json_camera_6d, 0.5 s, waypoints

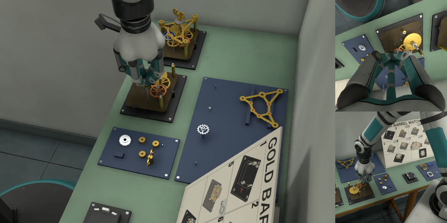R -52 -77 847, 6 63 78, 100 -8 -1, 3, tips 0 -9 146, 10 -3 145, 6 8 145, -5 8 145, -9 -2 145. Base. Camera 711, -6 -62 -78
{"arm": {"position": [-0.052, -0.077, 0.847], "rotation": [-0.052, -0.776, 0.628, 0.997, -0.077, -0.013], "gripper": 0.003, "thumb": [0.000, -0.009, 0.146], "index": [0.010, -0.003, 0.145], "middle": [0.006, 0.008, 0.145], "ring": [-0.005, 0.008, 0.145], "little": [-0.009, -0.002, 0.145]}, "base": [0.000, 0.000, 0.000]}

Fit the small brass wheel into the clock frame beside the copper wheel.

{"arm": {"position": [-0.051, -0.073, 0.855], "rotation": [-0.052, -0.777, 0.628, 0.997, -0.077, -0.013], "gripper": 0.000, "thumb": [0.000, -0.006, 0.144], "index": [0.006, -0.002, 0.143], "middle": [0.002, 0.003, 0.142], "ring": [-0.004, 0.005, 0.143], "little": [-0.003, 0.000, 0.142]}, "base": [0.000, 0.000, 0.000]}
